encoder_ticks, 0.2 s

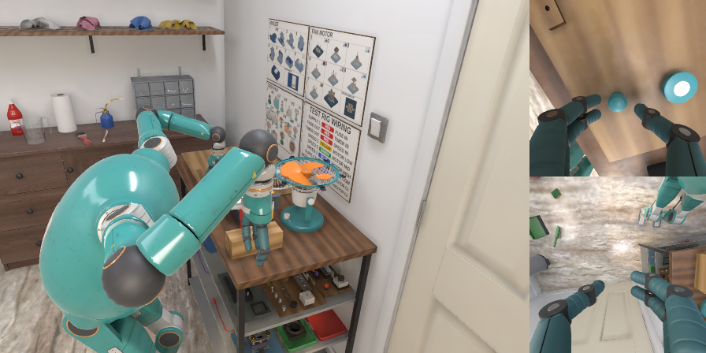R joints 141 103 -80 110 122 -115 -56, 361 -362 331, 1 0 -100, -17 99 -1, 36, tips 0 -27 145, 12 26 147, -12 26 146. L joints 127 135 -119 125 -89 78 6, 279 503 44, -1 0 -100, 99 -14 -1, 45, tips 0 32 146, 12 -31 147, -12 -31 146. Torso joints 413. Base. Camera 287 -989 821, 12 89 -44, 99 -12 3
3653,3223,1141,3302,3431,737,1409,36,0,-27,145,12,26,147,-12,26,146,3497,3582,689,3471,1030,2933,2114,45,0,32,146,12,-31,147,-12,-31,146,413,0,0,2048

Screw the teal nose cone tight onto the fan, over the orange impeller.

3654,3223,1142,3301,3431,736,1410,36,0,-27,145,12,25,146,-12,26,146,3454,3564,678,3469,1022,2876,2119,46,0,32,146,12,-31,147,-12,-31,147,413,0,0,2048
